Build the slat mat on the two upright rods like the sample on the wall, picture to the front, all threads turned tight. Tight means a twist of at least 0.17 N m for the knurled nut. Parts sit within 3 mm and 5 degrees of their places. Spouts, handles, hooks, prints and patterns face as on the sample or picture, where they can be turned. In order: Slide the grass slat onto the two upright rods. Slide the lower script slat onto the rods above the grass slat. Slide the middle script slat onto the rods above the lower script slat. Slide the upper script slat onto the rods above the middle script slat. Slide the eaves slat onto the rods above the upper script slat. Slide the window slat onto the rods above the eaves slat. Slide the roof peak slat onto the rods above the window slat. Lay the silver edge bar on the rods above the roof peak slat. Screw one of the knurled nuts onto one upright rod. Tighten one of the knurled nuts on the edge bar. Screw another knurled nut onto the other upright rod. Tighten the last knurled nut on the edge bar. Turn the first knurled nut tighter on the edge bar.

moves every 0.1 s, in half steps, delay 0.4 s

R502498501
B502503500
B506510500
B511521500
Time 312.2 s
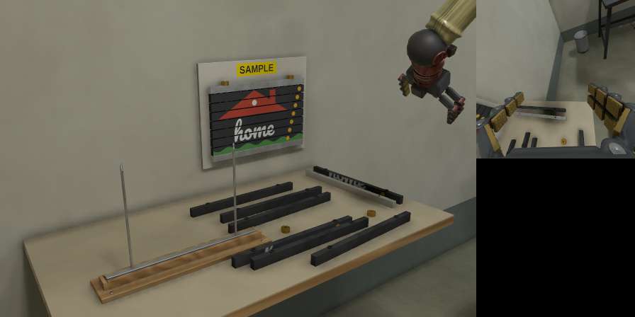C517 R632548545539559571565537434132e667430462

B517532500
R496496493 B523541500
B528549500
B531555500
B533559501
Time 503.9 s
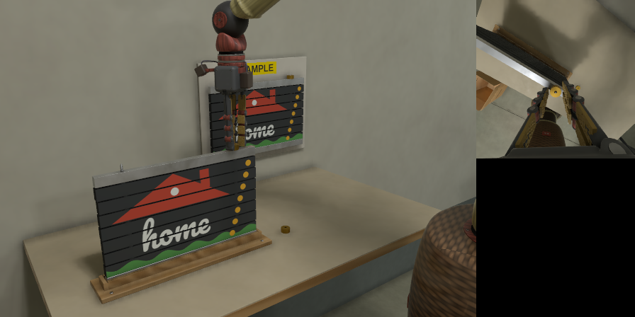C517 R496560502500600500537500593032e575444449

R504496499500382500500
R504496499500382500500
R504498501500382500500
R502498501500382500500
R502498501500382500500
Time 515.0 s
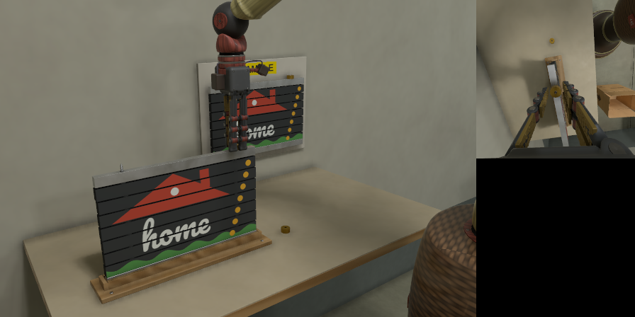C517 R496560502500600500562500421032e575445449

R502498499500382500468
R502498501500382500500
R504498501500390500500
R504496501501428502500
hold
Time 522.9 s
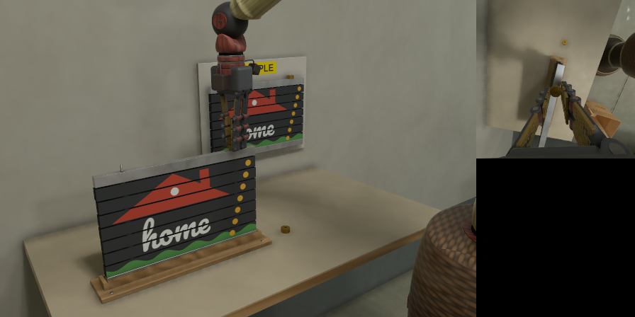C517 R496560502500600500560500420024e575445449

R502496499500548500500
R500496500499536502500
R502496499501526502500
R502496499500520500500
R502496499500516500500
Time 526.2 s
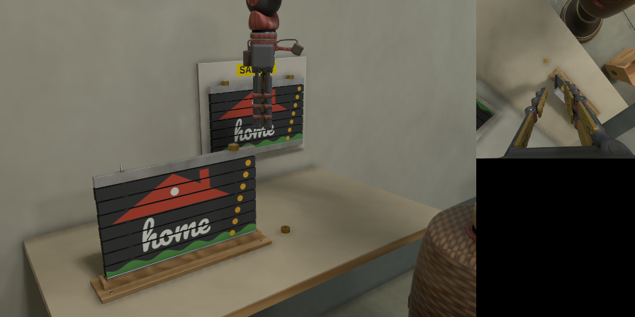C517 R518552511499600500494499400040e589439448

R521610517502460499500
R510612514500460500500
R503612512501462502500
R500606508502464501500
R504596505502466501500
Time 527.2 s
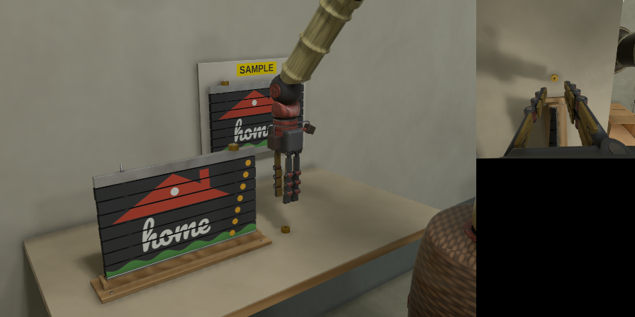C517 R529606521500600499558499419040e576460469

R504500499
hold
hold
R500496500
hold
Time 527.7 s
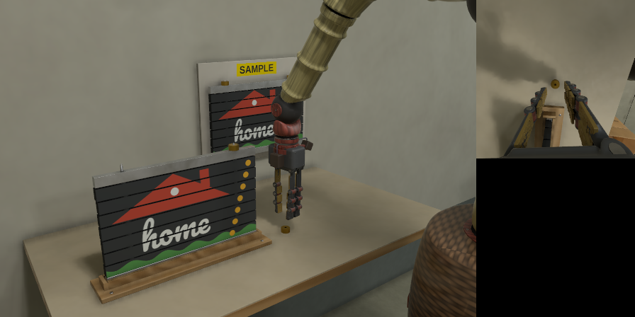C517 R530614521500600499566499425040e574463472

R499496498
hold
hold
hold
hold
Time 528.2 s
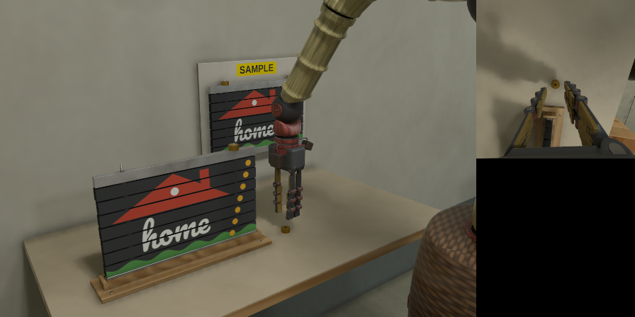C517 R530614522500600499566499425040e574463472

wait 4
R499506498
R502516499
R502532499502498499500
R502540501
R502542499
R502534499
R502522499
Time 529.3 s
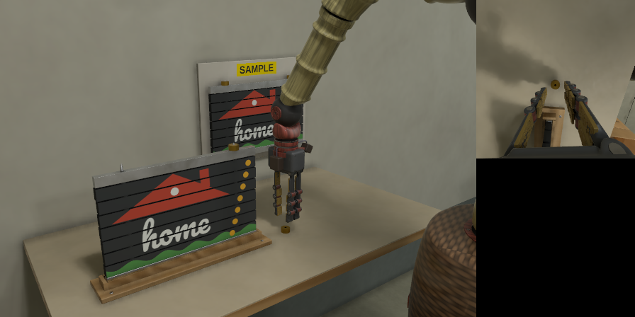C517 R530617522500600499566500425040e573465473

R502512499
R502504499
hold
hold
hold
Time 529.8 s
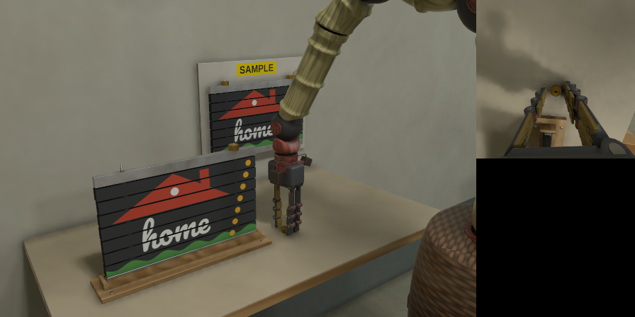C517 R530626522500600500566500425040e570471476

R501496498500500500460
hold
hold
hold
hold
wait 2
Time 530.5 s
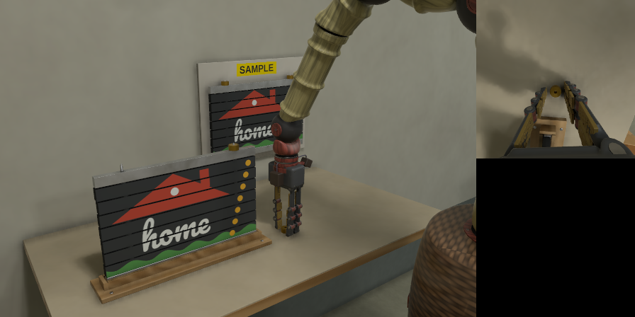C517 R530626522500600500566500425034e570471476

hold
hold
hold
R502486499
R502474499
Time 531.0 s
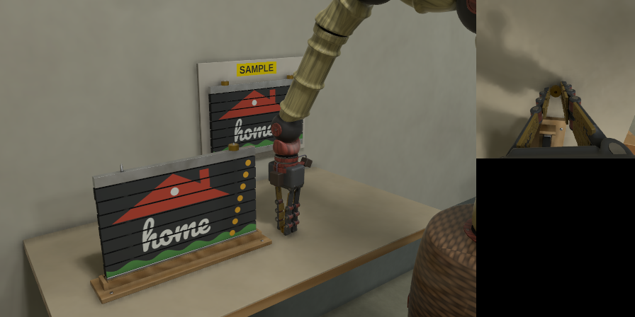C517 R530626522500600500566500425023e570471476

R500456500
R503446495500498500500
R504434484500490500500
R508430469500482500500
R506418455500472500500
R504410443498464501500
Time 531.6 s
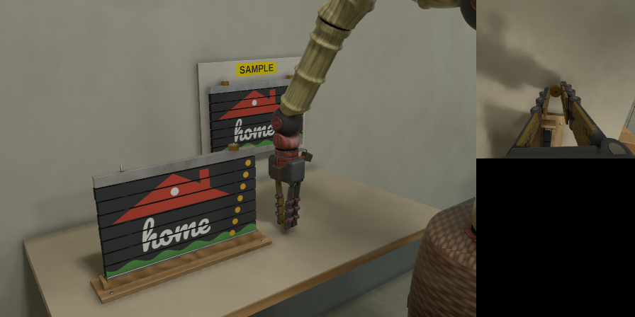C517 R530619522500600500567500426023e572466474

R499408438498460501500
R494414435498458499500
R486420437499458498500
R477424440499458498500
R463430442498458499500
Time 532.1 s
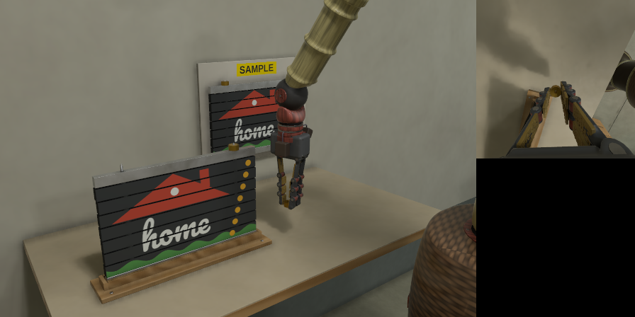C517 R531599510499600500583501445023e581451460

R451438443498458499500
R437442447498458501500
R427444448498458501500
R417444451498458501500
R412442454499458502500
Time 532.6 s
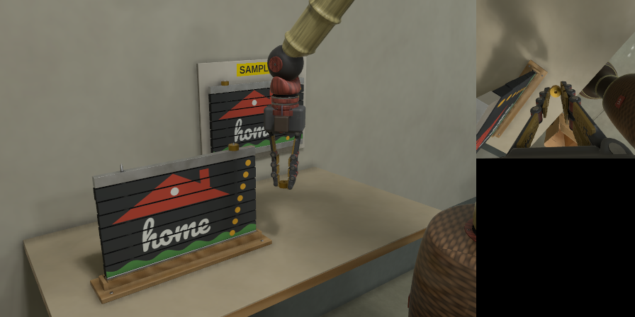C517 R523581495500600500598500479023e586443446

R413438458499458502500
R416432460499458502500
R417430463500460500500
R417430465500460500500
R415438466499458502500
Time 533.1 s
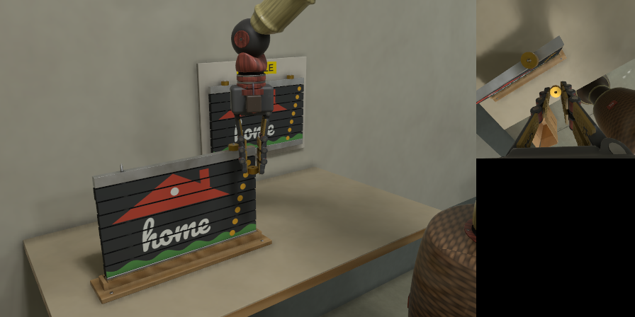C517 R502567483500600500599500516023e581441440

R414446466499458502500
R410458467499460502500
R406468470500460500500
R402482470500458500500
R400490470501458502500
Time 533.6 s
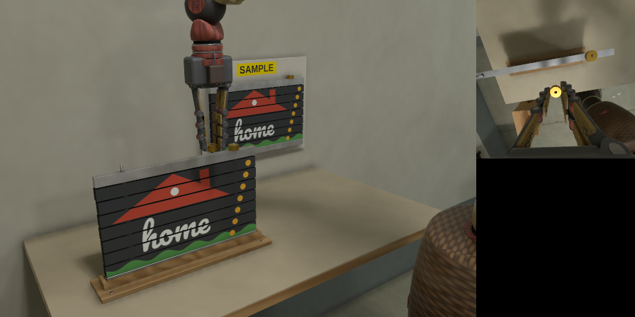C517 R480551473500600500586500551023e571443438

R404494471499462502500
R414496475499466502500
R429498478499470502500
R445498482501476504500
R465494487501484504500
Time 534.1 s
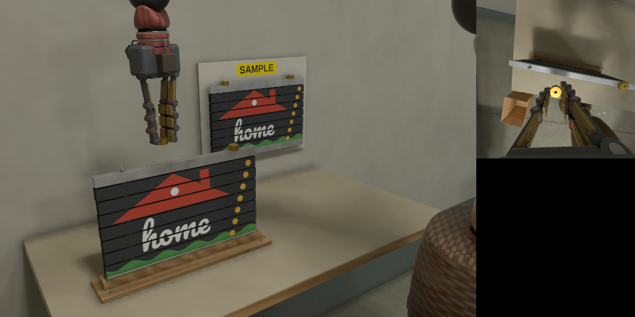C517 R454546466501600500563499578023e552454437

R483492492501490502500
R495494497
hold
hold
hold
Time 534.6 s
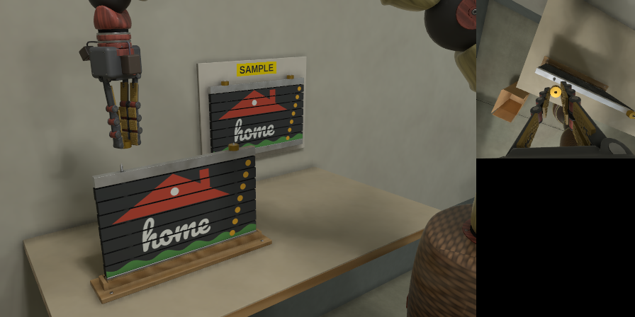C517 R440547462500600500547500588023e542462437

hold
hold
hold
R506496500
hold
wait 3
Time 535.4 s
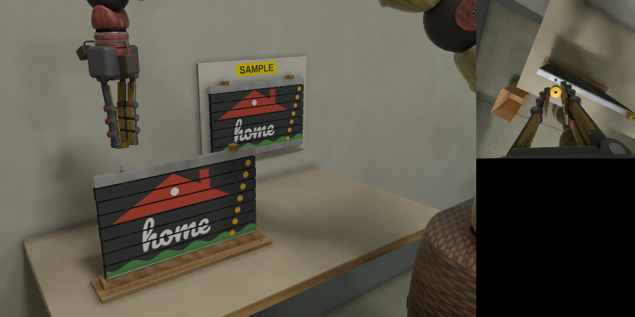C517 R440547462500600500546500589023e542463437

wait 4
R501500502
R497508505
R495518505
R493524506
R495524505
R497522505
R501518502
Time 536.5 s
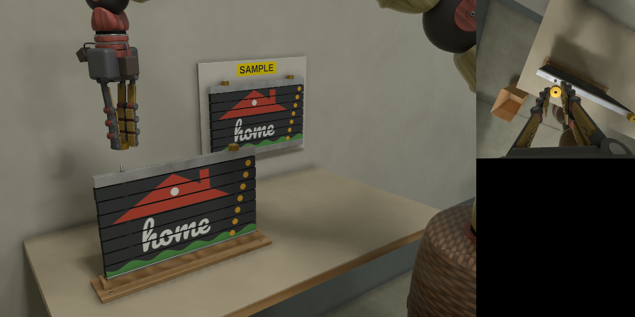C517 R439549462500600500546500589023e541464437

R502514499
R504510499
R504510501
R504510501
R504510501
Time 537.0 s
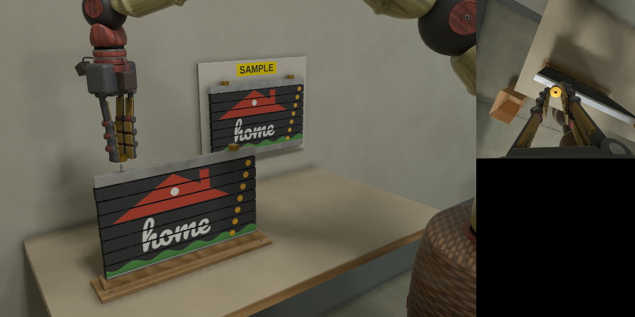C517 R438555463500600500547500589023e539467438

R504508501
R504504501
R504500501
hold
hold
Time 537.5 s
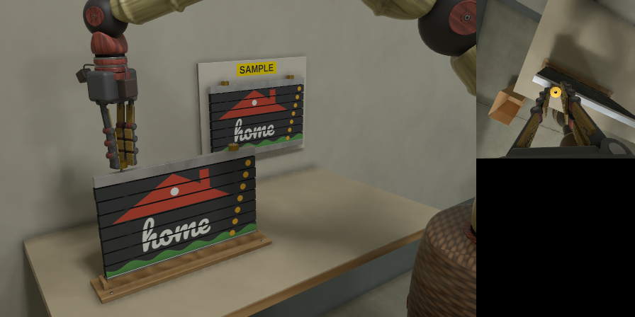C517 R438559463500600500546500589023e538468438

R504498501500546500500
R504498501498592501500
R504498501498616501500
R504498501500618500500
R504498501500618500500
R504498501500618500500
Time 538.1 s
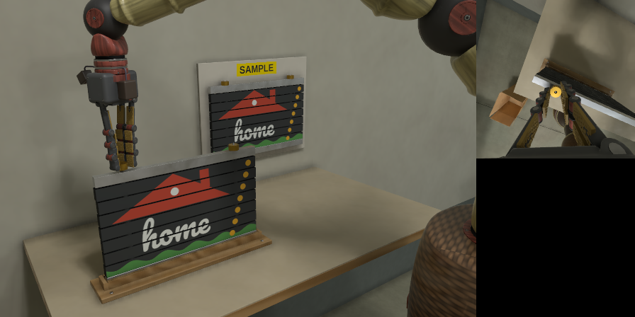C517 R438559463500600500555500583023e538468438

R504498501498618501500
R504498501498616501500
R504498501500616500500
R504498501500618500500
R504498501500618500500
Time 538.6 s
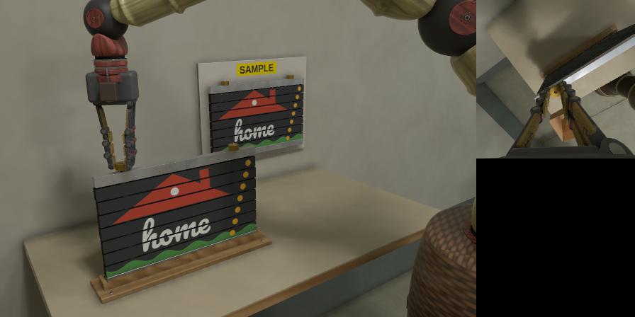C517 R438559463500600500599500484023e538468438

R504498501498618501500
R504498501498618501500
R504498501500618500500
R504498501500618500500
R504498501498618501500
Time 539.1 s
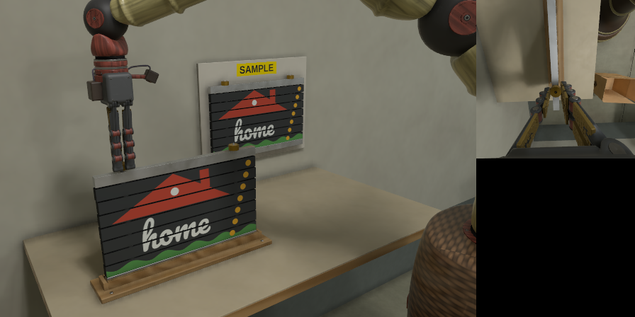C517 R438559463500600500537500407023e538468438

R504498501498618501500
R504498501498616501500
R504498499500616500500
R504498499500618500500
R504496501498618501500
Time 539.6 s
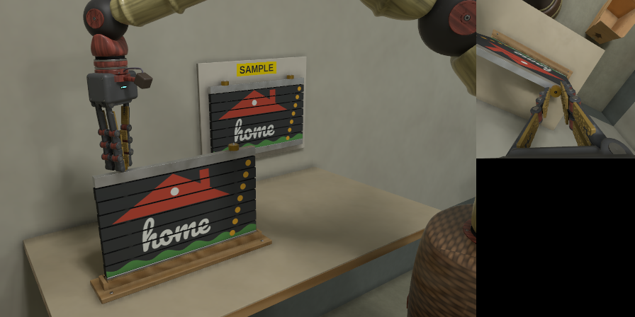C517 R438559463500600500438500421023e538468438

R504496501498618501500
R504496501500618500500
R504496501500618500500
R504496501501618502500
R504496501500618500510
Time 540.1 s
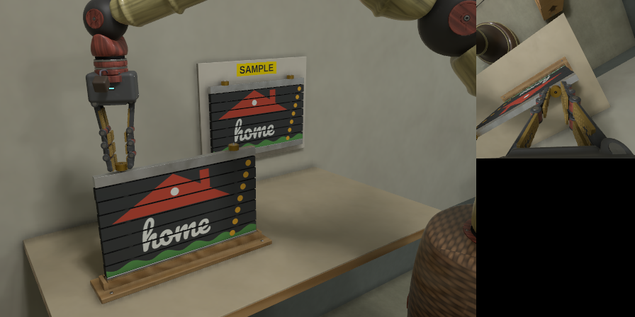C517 R438559463500600500401500513023e538468438

R504496501500618500509
R504496501500610500500
R504496501500570500500
R504496501500528500500
R502496499
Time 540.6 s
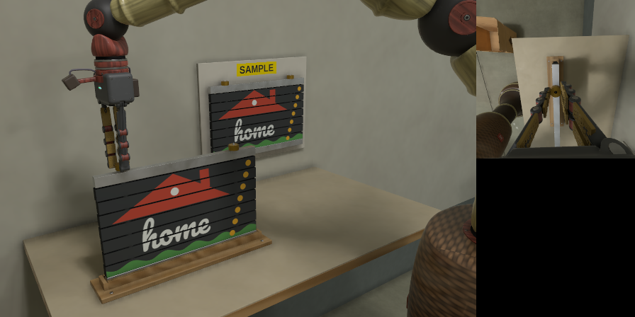C517 R438559463500600500461500592023e538468438

hold
hold
hold
hold
hold
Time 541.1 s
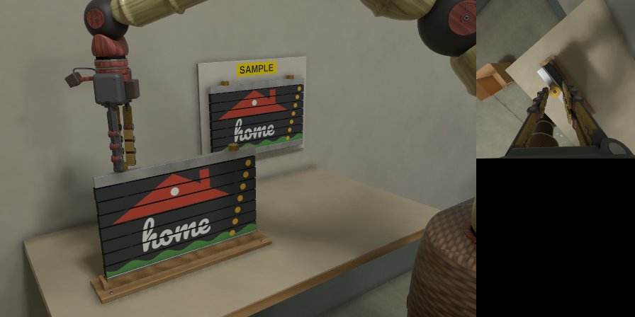C517 R438559463500600500503500600032e538468438

R504496501501454502500
R504496501501408502500
R504496501500384500500
R504496499500382500500
R502496499500382500500
R504496499500382500500
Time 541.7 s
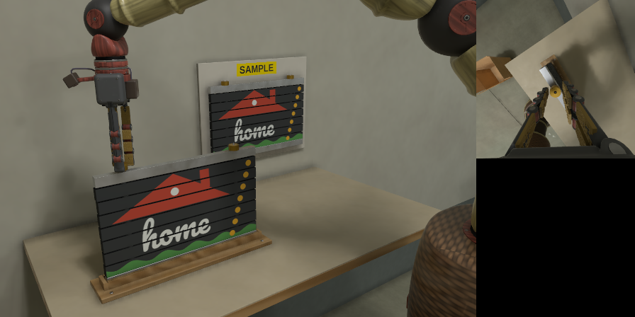C517 R438559463499600500472500596032e539468438

R504496501502382499500
R504496501501382502500
R504496501501382502500
R504496501500382500500
R504496501502382499500
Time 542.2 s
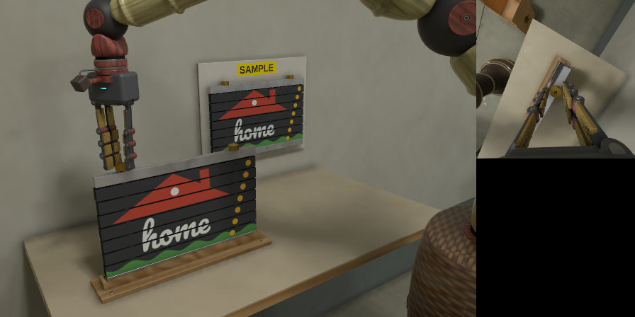C517 R438559463500600500403500524032e538468438

R502496499502382499500
R502496499500382500500
R504496499500382500500
R504496501500382500500
R504494501500382500500
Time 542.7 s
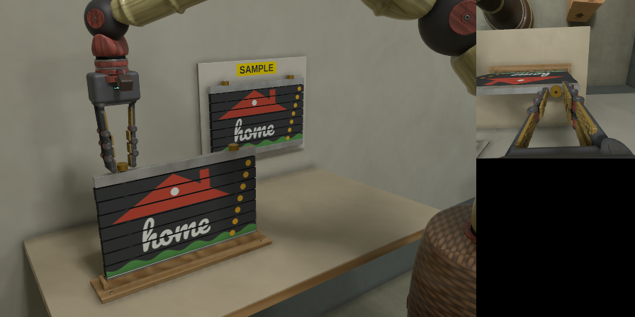C517 R438559463500600500430500428032e539468438

R504496501500382500500
R502496501501382502500
R502496501501382502500
R504494499502382501500
R504496499502384499500
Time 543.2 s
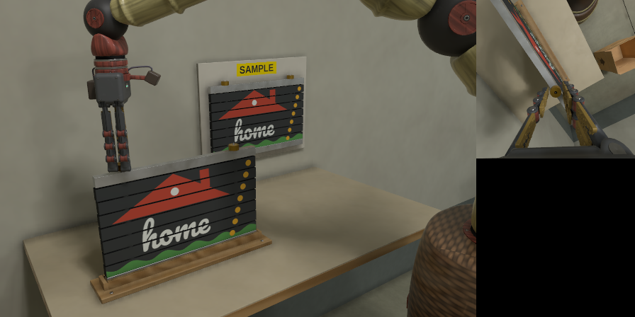C517 R438559463500600500527499404032e538468438

R504496499500384500500
R504498501500382500500
R504496501500382500500
R504494501500382500500
R502494499501382502468
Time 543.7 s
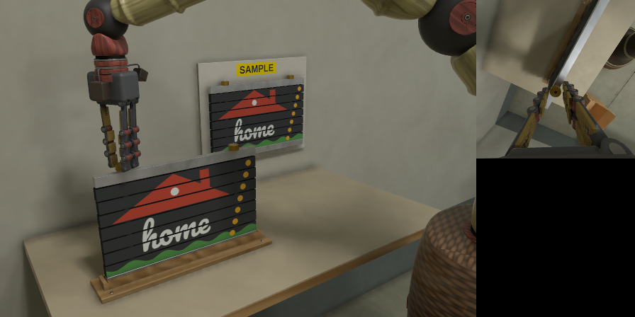C517 R438559463500600500597500475032e538468438

R502496501501382502500
R504496499500390500500
R504496501500428500500
hold
hold
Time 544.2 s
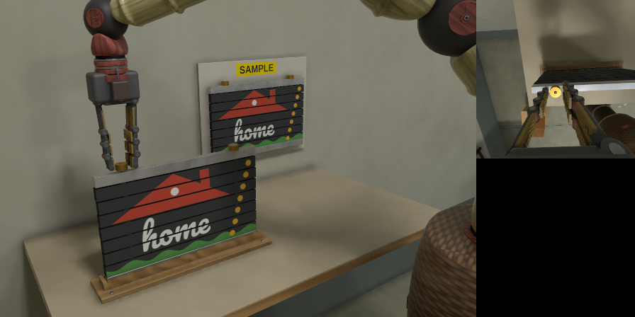C517 R438559463500600500570500571032e539468438

R504496501500500500500
hold
hold
R504496501500546500500
R504496501500594500500
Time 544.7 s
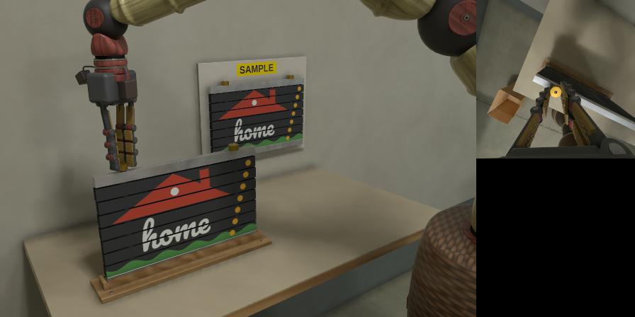C517 R438559463500600500544500590023e538468438

R504496501500616500500
R504496501500618500500
R504496501500618500500
R504496501500618500500
R504496501500618500500
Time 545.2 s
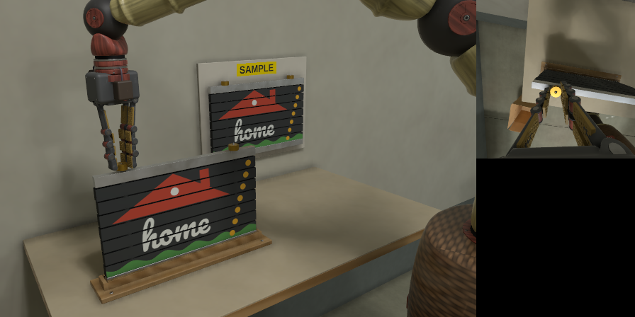C517 R438559463500600500583500556023e538468438

R504496501498618501500
R504496501498618501500
R504496501500618500500
R504496501500618500500
R504496501500618500500
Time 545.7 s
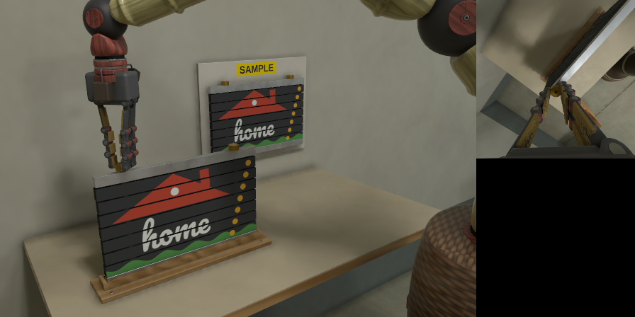C517 R438559463500600500590500457023e538468438

R504496501500618500500
R504496501498618501500
R504496501498618501500
R504496499500620500500
R504496499500620500500
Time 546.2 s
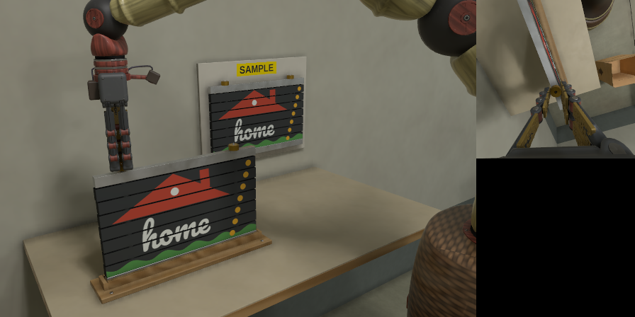C517 R438559463500600500508500400023e538468438

R504496499498618501500
R504496501498618501500
R504494501500618500500
R504494501500618500500
R504494501501618502500
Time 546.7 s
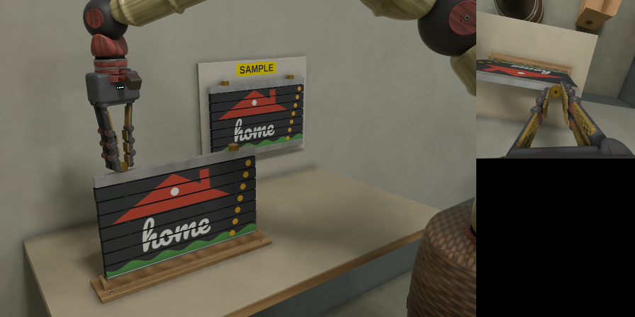C517 R438559463500600500417500444023e538468438

R504494501501618502500
R504494501501618502500
R504494501501618502500
R504494501500618500510
R504494501500618500509
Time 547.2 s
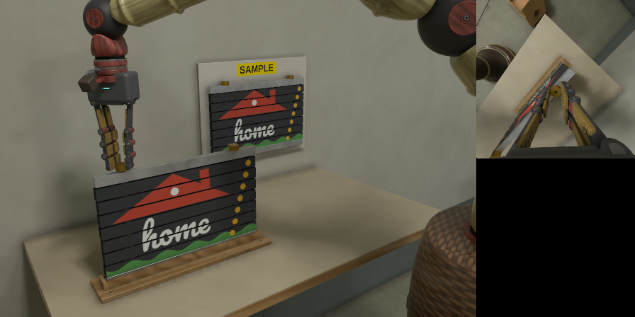C517 R438559463500600500410500543023e539468438

R504494501501610502500
R504494501501572502500
R504494501500530500500
hold
hold
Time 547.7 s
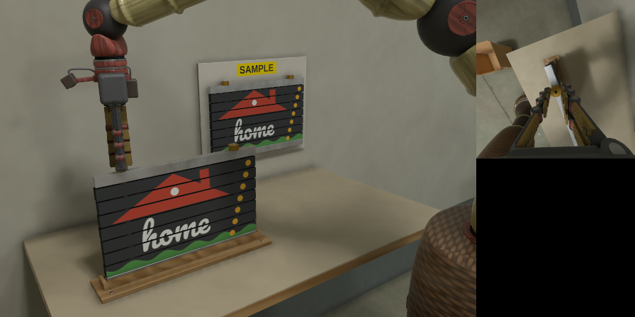C517 R438559463500600500490500600023e539468438

hold
hold
hold
R504496501501454502500
R504496501500406500500
